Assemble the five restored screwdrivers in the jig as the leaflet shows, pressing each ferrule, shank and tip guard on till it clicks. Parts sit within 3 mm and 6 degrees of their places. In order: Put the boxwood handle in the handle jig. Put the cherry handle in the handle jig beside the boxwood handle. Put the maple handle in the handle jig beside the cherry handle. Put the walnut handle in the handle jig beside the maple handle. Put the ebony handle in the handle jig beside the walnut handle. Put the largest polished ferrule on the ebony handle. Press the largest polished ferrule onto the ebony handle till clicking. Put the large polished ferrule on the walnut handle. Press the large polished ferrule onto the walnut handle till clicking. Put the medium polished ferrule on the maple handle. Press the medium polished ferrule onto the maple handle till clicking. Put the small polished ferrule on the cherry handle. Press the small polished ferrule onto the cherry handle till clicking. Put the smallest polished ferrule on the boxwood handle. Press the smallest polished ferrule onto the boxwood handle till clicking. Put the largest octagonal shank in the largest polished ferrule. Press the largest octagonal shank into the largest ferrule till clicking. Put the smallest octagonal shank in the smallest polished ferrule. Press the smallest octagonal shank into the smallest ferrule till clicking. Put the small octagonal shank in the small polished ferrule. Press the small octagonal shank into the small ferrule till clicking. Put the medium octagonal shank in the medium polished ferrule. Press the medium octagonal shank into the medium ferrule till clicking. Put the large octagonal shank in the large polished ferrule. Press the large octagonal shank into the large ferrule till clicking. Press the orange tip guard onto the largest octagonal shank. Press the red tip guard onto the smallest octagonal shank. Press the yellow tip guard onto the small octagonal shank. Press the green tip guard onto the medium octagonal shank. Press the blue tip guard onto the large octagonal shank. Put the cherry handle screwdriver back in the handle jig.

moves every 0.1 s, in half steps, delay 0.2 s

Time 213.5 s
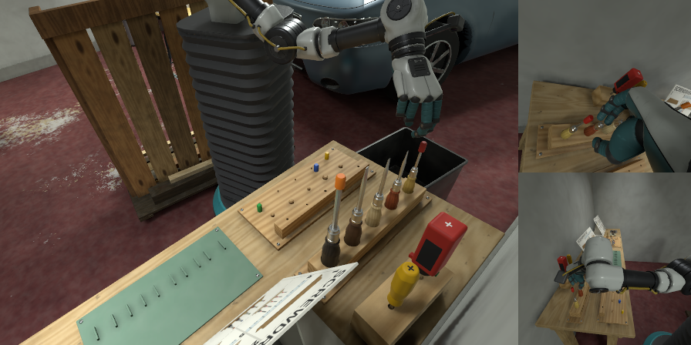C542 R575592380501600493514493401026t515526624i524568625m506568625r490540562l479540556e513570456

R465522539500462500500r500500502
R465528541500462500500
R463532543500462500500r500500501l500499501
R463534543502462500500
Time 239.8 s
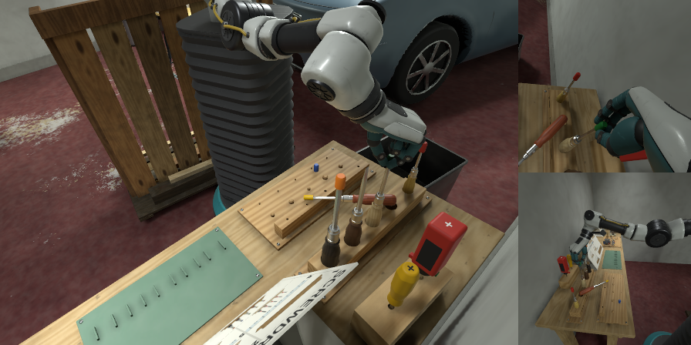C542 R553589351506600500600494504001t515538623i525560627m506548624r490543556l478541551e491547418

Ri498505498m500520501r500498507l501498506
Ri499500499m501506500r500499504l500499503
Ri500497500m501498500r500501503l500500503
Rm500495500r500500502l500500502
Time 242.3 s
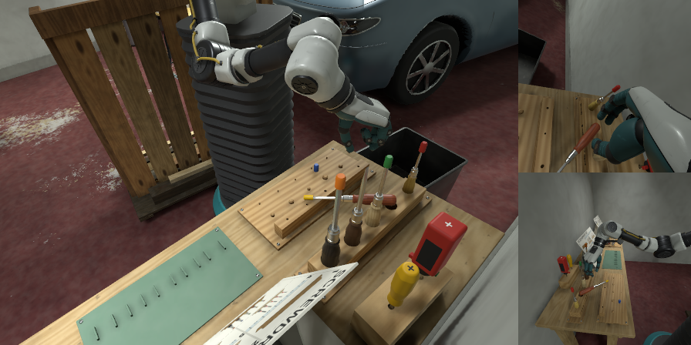C542 R546598374506600500599494516029t515525624i524568625m506569625r490540566l478539560e470569424

R463566569502490500500
R461566570500490500500
R461566570500492500500
R463566567500492500500
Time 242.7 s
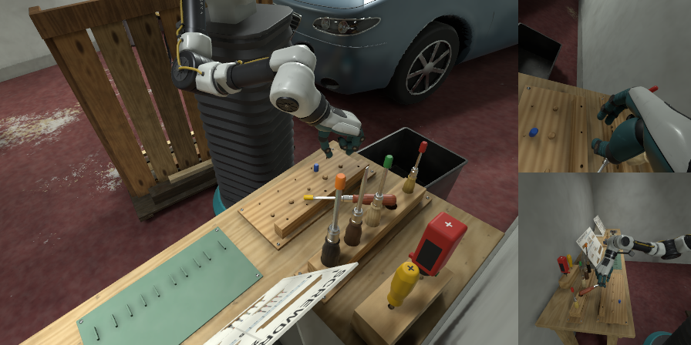C542 R538613388506600501597494523029t515525624i524568625m506569625r490540566l478539560e455576430

R468560561502492500500
R476546548502492500500
R484528530
hold
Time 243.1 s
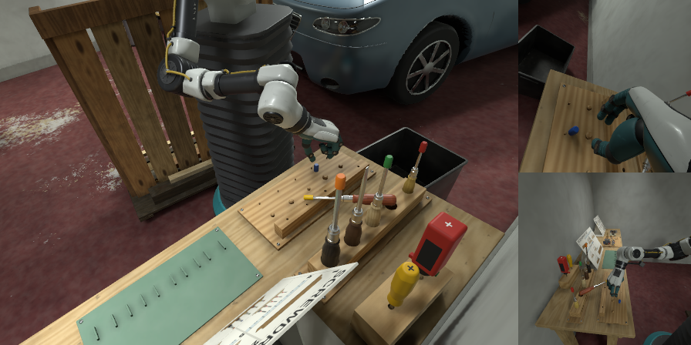C542 R531627401506600502596493528029t515525624i524568625m506569625r490540566l478539560e442581438

R499500504
R502496502
hold
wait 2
R502498500
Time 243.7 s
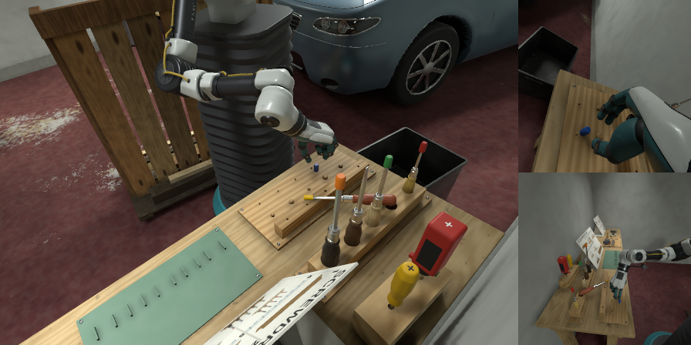C542 R529630404506600502595493530029t515525624i524568625m506569625r490540566l478539560e440582440

hold
R502498500
hold
hold
hold
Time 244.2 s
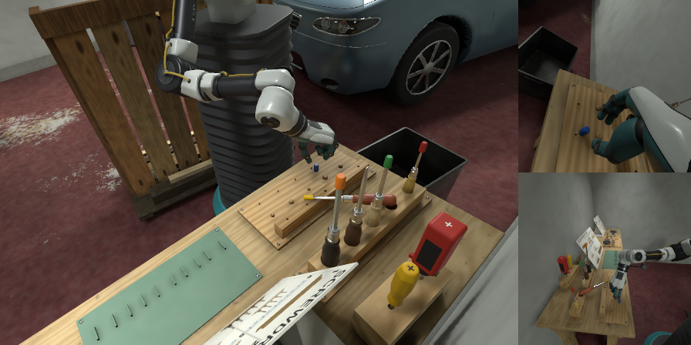C542 R529630403506600503595493529029t515525624i524568625m506569625r490540566l478539560e440582440

R501514506t500506500i500496500m500496500
R502530512498500500500
R502540514t500505500i500496500m500496500
R504538514t500504500i500496500m500496500
R501530510t500504500i500496500m500496500
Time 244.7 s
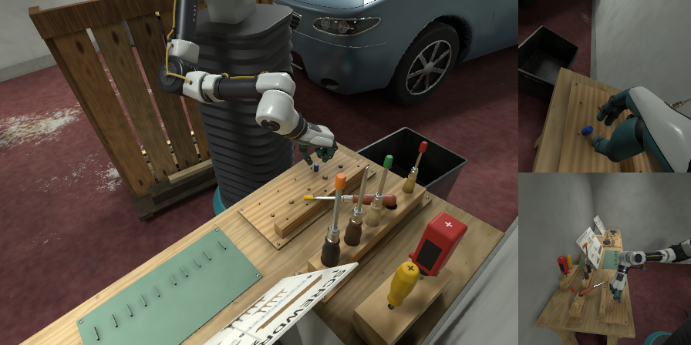C542 R530633404506600502595494530022t515529624i524565625m506566625r490540566l478539560e441583442

R501516506t500504500i500496500m500496500
R500506502t500504500i500496500m500496500
Rt500504500i500496500m500496500
Rt500505500i500496500m500496500
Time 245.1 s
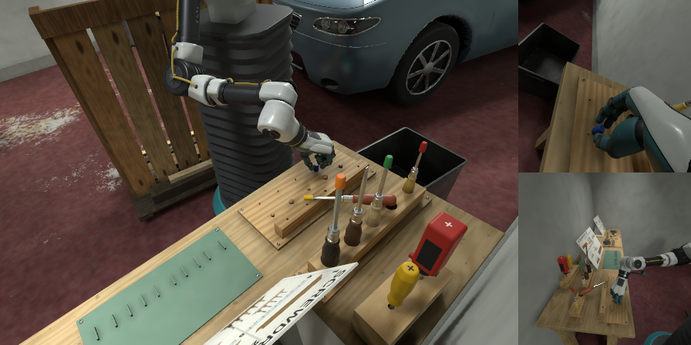C542 R530640406506600502595494530012t515534624i524561625m506561625r490540566l478539560e443586445

Rt500499500i499500500m500496500
R500498502t500502499i499499500m501500500
R500494502t501507498i499497499m500499499r500500499l501501499
R500476500t501512496i499495498m500497498r500500497l501500497
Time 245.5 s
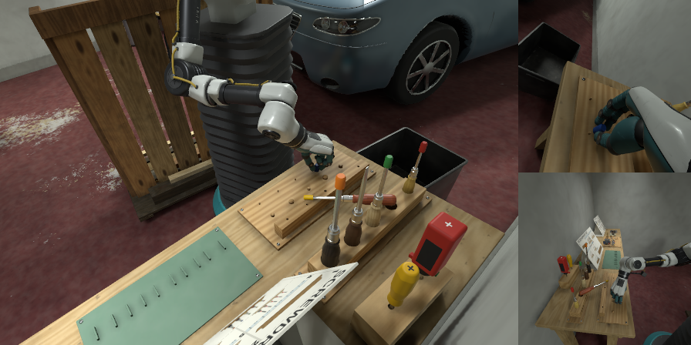C542 R530640406506600502595494530007t515535625i524558626m506557625r490540566l478539560e443586445

R501454496l501500497
R503432477500504500500i499494498m500496498r500500497l501500497
R509420459500508500500r500500497l501500497
R511418442500510500500m499495498
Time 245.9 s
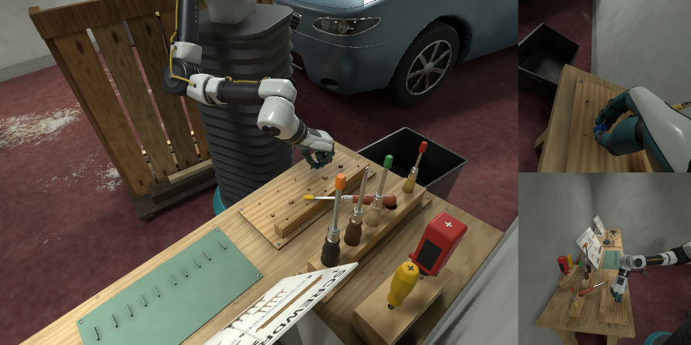C542 R530636406506600502595494530005t515538624i524558625m506558625r490540563l479539557e442585444

R512422436500510500500t501510497r500500497l500500498
R511424432500512500500l500500498
R511424432500512500500r500501497
R511424432500512500500t501511497l500501498
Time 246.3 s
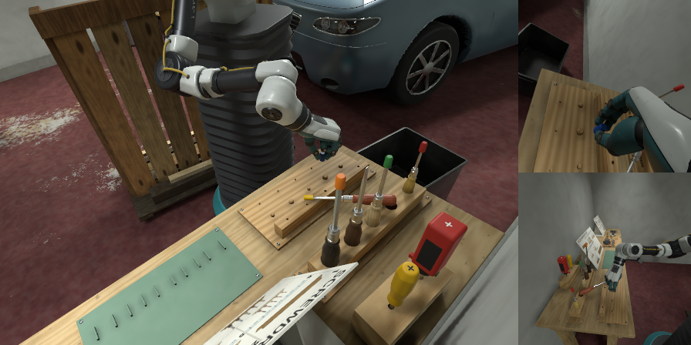C542 R532620394506600501597494523005t515537624i524558625m506557625r490540560l479539554e443577434

R511424432500512500500
R511426432500514500500
R511426430498514500500t501510497i499494498r499501499l500501499
R511426430498512500500
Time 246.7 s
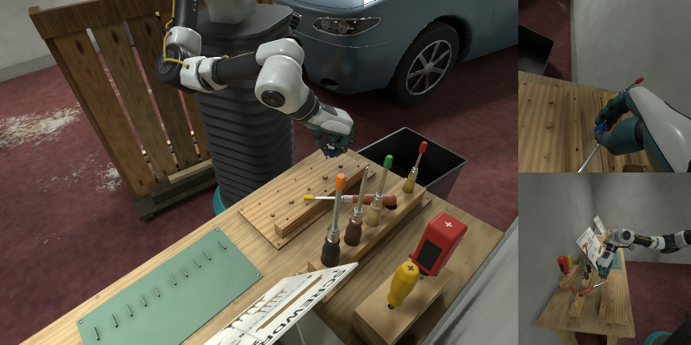C542 R534604379507600501599493514004t515538624i524558625m505557625r490541557l479540552e449570425

R511426430498512500500
R513426428500514500500r500502499l500501500
R512428426500514500500
R512434424498514500500
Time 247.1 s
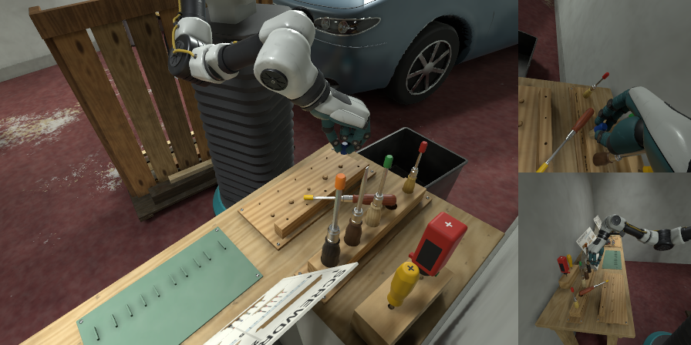C542 R536589364507600500600493505004t515538624i524558625m505557625r490541556l478541551e460563419

R510444424498514500500
R509460434498512500500
R508476453498508500500
R503488475
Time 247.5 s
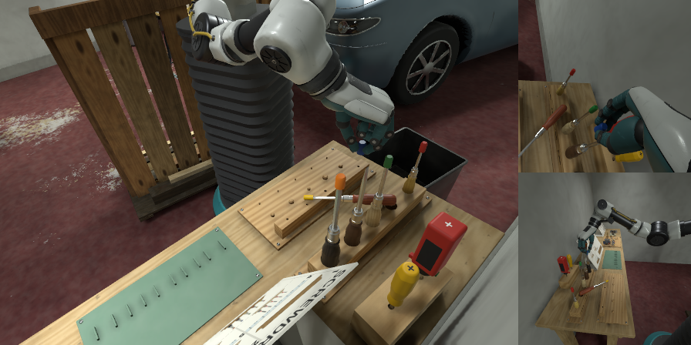C542 R539576346507600500600493495004t515538624i524558625m505557625r490543556l478542551e477549414

hold
hold
hold
hold
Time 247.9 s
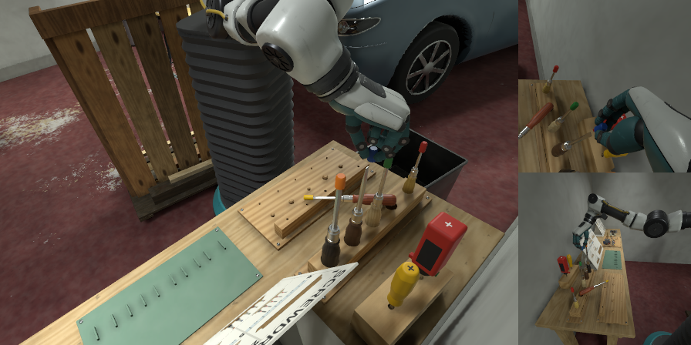C542 R540574339507600500599493491004t515538624i524558625m505557625r490543556l478542551e485539413

hold
R497494508
hold
hold
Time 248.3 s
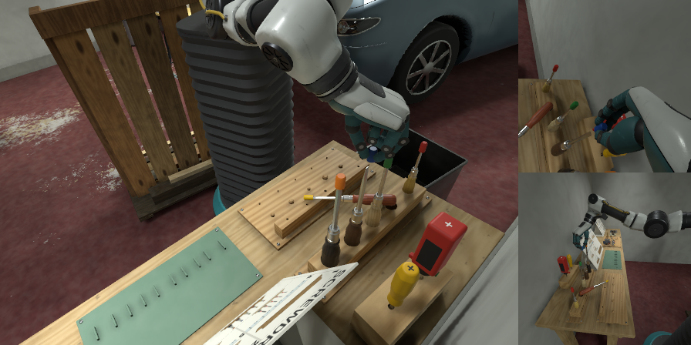C542 R540574339507600499599493491004t515538624i524558625m505557625r490543556l478542551e485539413

hold
R495506507
R491516509
R493516509
R497510506
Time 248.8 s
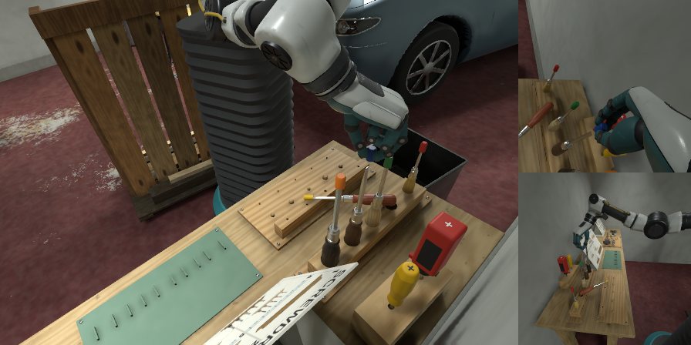C542 R539574340507600499599493491004t515538624i524558625m505557625r490543556l478542551e484541413

R499506504
R499504506
R499502506
R499504506t500509497i498493498
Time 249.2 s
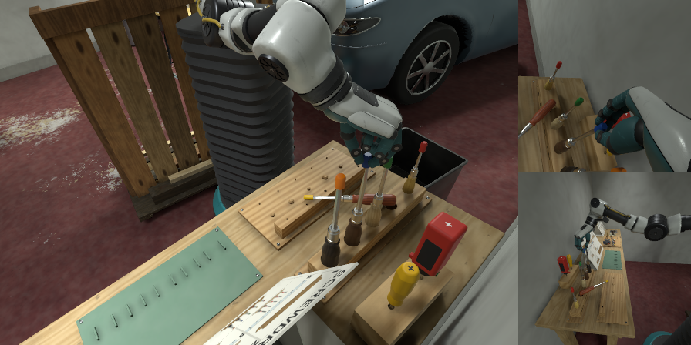C542 R538578340507600499599493491004t515538624i524558625m505557625r490543556l478542551e482543413

R499502504
hold
hold
hold
